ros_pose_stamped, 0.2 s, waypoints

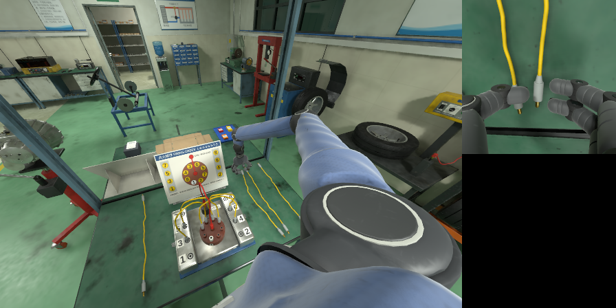R 724 -686 833, -4 -15 -99, 48 87 -15, 26, tips 0 -25 159, 15 23 160, -15 23 160. Base. Head -40 39. Camera 123 -65 1732, 59 -49 -64, -64 -77 0
pose: {position: {x: 0.7243, y: -0.6859, z: 0.8330}, orientation: {x: -0.246, y: -0.966, z: 0.078, w: 0.003}}
gripper: {position: 0.0256}
thumb: {thumb_x: 0.0000, thumb_y: -0.0247, thumb_z: 0.1590}
index: {index_x: 0.0152, index_y: 0.0233, index_z: 0.1601}
middle: {middle_x: -0.0152, middle_y: 0.0234, middle_z: 0.1603}
base: {forward: 0.0000, left: 0.0000, turn_left: 0.000}
head: {pan: -0.698, tilt: 0.689}

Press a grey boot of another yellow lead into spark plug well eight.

pose: {position: {x: 0.7228, y: -0.6886, z: 0.8148}, orientation: {x: -0.248, y: -0.966, z: 0.079, w: 0.004}}
gripper: {position: 0.0258}
thumb: {thumb_x: 0.0000, thumb_y: -0.0241, thumb_z: 0.1592}
index: {index_x: 0.0152, index_y: 0.0236, index_z: 0.1604}
middle: {middle_x: -0.0152, middle_y: 0.0235, middle_z: 0.1604}
base: {forward: 0.0000, left: -0.0001, turn_left: 0.000}
head: {pan: -0.696, tilt: 0.690}
